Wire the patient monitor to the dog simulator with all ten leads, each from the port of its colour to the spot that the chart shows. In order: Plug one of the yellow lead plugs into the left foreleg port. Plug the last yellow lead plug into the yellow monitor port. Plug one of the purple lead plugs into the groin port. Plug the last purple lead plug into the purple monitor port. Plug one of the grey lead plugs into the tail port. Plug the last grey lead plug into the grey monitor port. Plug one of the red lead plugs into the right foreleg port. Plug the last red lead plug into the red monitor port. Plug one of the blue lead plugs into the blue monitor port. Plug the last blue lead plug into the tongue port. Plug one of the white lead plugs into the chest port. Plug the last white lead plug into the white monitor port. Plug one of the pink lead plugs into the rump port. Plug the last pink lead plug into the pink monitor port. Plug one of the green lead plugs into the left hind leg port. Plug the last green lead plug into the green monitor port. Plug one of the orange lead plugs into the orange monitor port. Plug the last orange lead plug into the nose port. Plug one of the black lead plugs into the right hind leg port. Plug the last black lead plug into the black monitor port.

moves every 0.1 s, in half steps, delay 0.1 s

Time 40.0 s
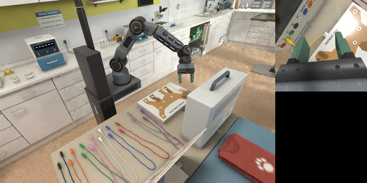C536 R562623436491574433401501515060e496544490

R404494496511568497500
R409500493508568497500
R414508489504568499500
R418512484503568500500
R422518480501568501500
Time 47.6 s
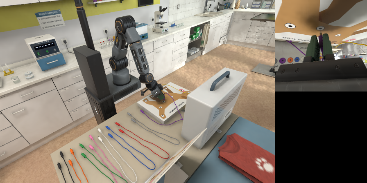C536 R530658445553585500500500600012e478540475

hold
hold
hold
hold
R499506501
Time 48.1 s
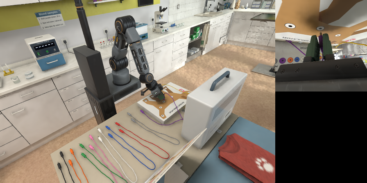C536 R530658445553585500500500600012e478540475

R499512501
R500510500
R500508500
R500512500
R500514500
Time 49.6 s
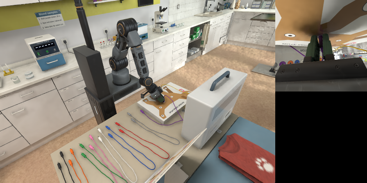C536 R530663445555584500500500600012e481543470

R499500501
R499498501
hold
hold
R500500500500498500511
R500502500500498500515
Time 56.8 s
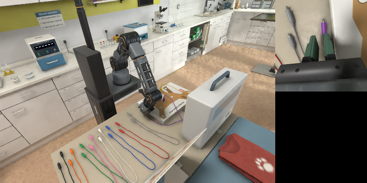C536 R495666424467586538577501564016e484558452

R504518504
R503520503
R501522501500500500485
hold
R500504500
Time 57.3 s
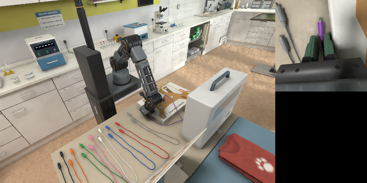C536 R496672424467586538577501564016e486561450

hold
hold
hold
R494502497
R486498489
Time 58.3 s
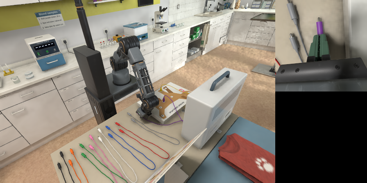C536 R489672419467586538577501564002e482562447

R486502489
hold
hold
hold
hold
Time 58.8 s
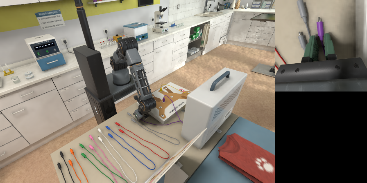C536 R486672416467586538577501564022e480563446

R500498500500500500507
R500492500
R500482500500500500520
R500470503503500503500
R497462509510500510500
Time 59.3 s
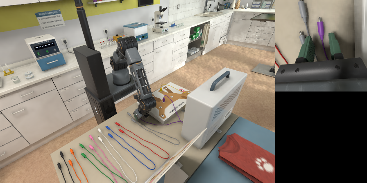C536 R486670416467587538577501564039e480561446

R496460516523500519500
R498462523533500526500
R498466525537500531500
R496468524537500531500
R496474518527500524500
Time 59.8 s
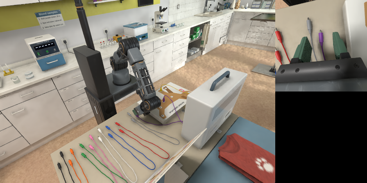C536 R486660421453569556577501564050e483564446

R497484511519500515500
R500492506
R500498503503500503500
hold
hold
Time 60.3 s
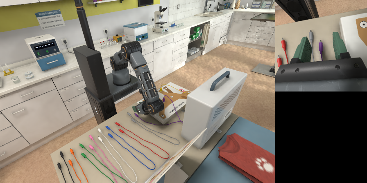C536 R485656424445553565577501564050e485568444

R497510497501500499473
R494520494501502499500
R490534493500504500500
R489544492500506500500
R491542492
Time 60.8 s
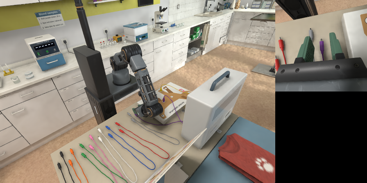C536 R483661422447553566578500563033e485571442

R494534494500502500500
R497530500
R500528500
R500522500
R500514500500500500477
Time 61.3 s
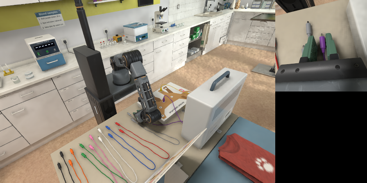C536 R482670421448553567579500561023e485579438

R500508500
hold
hold
hold
hold
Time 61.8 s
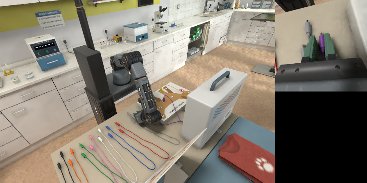C536 R482671421448552567579500561013e485580437

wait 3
R499508501499500499500
hold
hold
R499464501
R499420501
R499396501
R499402501
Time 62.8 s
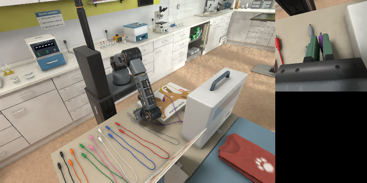C536 R482663421448553567579500561012e484573440

R500440500
hold
hold
R500500500
hold
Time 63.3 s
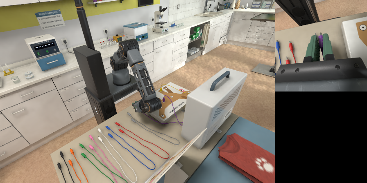C536 R482649421448553567579500561012e482565444

B499500500
B492500500
B478500500
B463500501
B453500501
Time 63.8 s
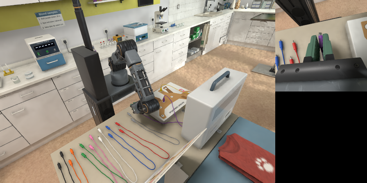C536 R478649418448553567579500562012e478565442

B447500501
B444500501
B449500502
B457500501
B469500501
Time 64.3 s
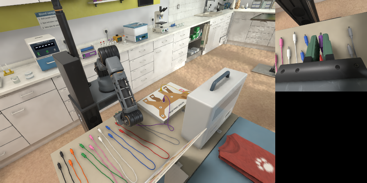C536 R456649399448553567579500562012e457565424

B484500500
hold
hold
hold
hold
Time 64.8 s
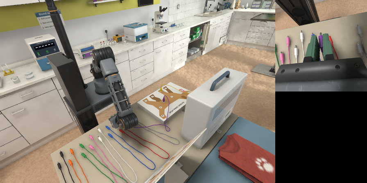C536 R452649395448553567579500562012e451565418

hold
R511496503500488500500
R523490502500474500500
R541482504500458500500
R555476503500442500500
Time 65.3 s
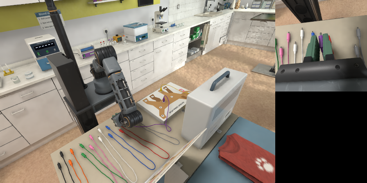C536 R455648396439553559570500572012e453564420

R562474505499436501500
R564474506499436501500
R565472505500434500500
R567472503500434500500
R567474503500436500500
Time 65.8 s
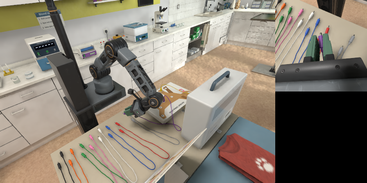C536 R472640397416553513515500599012e466560434

R568474502500434500500
R569474503500434500500
R569474503500436500500
R572478503500436500500
R575480503499434499500
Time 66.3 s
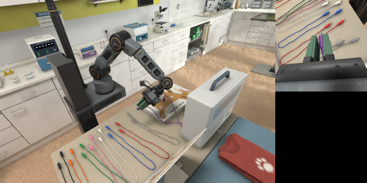C536 R492633397424553461454500589012e471555448

R575484506499434499500
R575486506500436500500
R578490506500434500500
R578496509500434500500
R577498510499434499500
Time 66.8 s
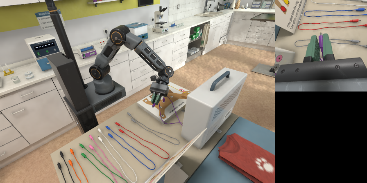C536 R513630399462553424411499545012e471550459

R578498509499434499500
R579498510501434499500
R578498512501434499500
R578498514500434500500
R578500514500434500500
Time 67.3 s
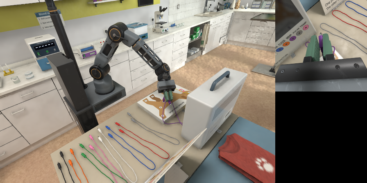C536 R535629402514553416401500483012e468546463

R579510513500436497500
R577526510501438499500
R559560499500456500500
R538586487501478499500
R529576476501492499500
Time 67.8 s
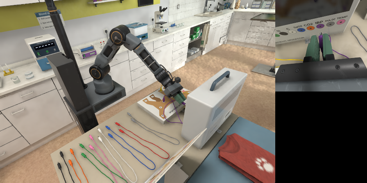C536 R554638405553553434422499437012e471549459

R525550469
R518526473
R511510480
R504500490
hold
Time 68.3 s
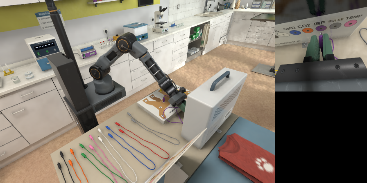C536 R559648399554553435423500436012e479559453

hold
R501500496
R503500491
R506500491
R506500494
R507500493
